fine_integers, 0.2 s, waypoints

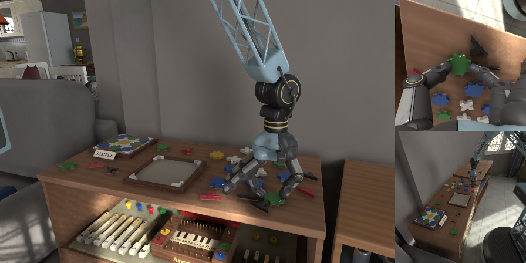R 379 -653 32, 0 -1 -100, 13 99 -1, 34, tips 0 -30 175, 30 124 157, 0 28 178, -30 124 157. Base. Camera -278 -477 422, 95 4 -31, 3 -100 -4
37891,-65332,3220,2119,31325,-153,3449,0,-2966,17539,3035,12443,15703,0,2812,17780,-3034,12443,15703,0,0,0

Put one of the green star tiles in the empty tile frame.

37799,-65242,3394,2101,31332,-73,2797,0,-2566,17539,3034,12514,15708,0,2412,17780,-3034,12514,15708,7,0,0
